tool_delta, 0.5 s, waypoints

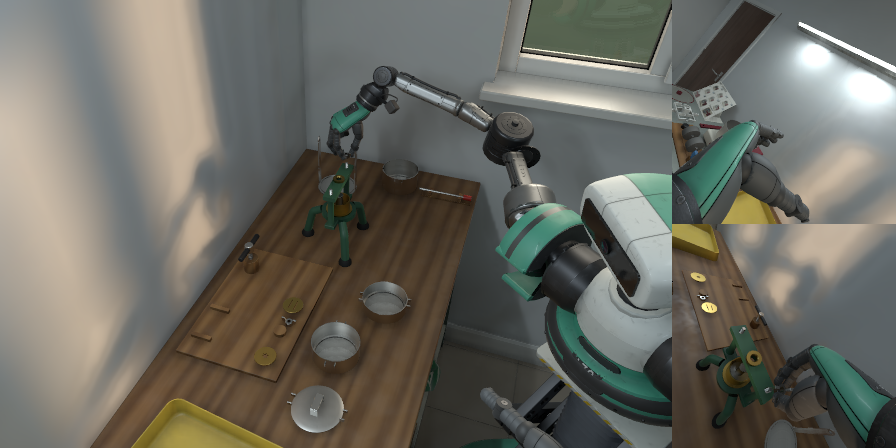R 26 821 1262, 0 100 2, -96 1 -27, 9, tips 15 34 124, 24 56 125, 6 59 126, -10 43 56, -22 42 51. L 126 529 306, -73 4 68, 68 15 72, 96, tips 15 12 123, 21 -106 124, 4 -106 125, -13 -107 122, -28 -104 102. Base. Camera 1068, 0 64 76, 100 0 0

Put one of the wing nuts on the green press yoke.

R510500506500500500491t500509497i500497499m500495498r500500501l501500501 L500500500 B500500500
